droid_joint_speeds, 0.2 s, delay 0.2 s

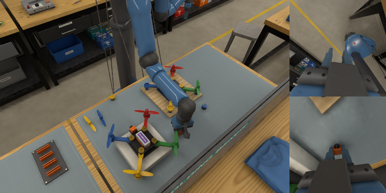R joints 38 13 80 0 -93 -163, 423 -484 823, 0 0 -100, 82 58 0, 27. L joints 67 -9 121 0 -112 -57, 191 480 910, 0 0 -100, 18 -98 0, 33. Torso joints 748. Base. Camera 437 -993 1720, -23 58 -78, 93 38 0

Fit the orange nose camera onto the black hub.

[-0.02, -0.04, 0.70, 0.00, -0.65, 0.00, 1.00, 0.00, 0.00, 0.00, 0.00, 0.00, 0.00, 0.65, 0.000, 0.000, 0.000, 0.00]
